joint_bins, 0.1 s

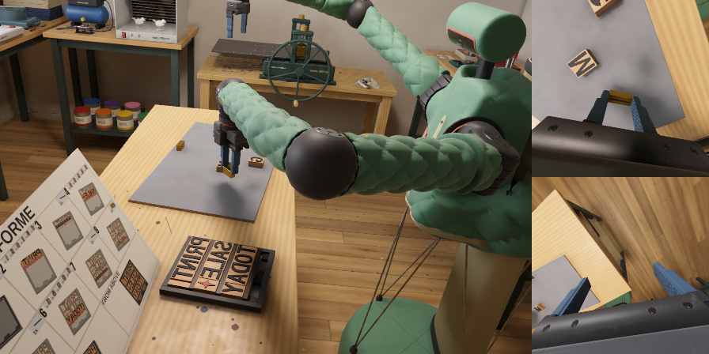R joints 123 52 -110 75 -72 101 -145, 858 -501 298, 0 0 -100, -22 -98 0, 110. L joints 109 48 -106 114 101 -83 -68, 704 185 70, 0 0 -100, -74 68 0, 39. Torso joints 526. Base. Camera 457 1271 652, 11 -87 -48, -98 -17 8

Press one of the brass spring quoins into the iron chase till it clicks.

128 128 128 128 128 128 128 255 129 138 129 133 128 125 113 64 128 128 128 128
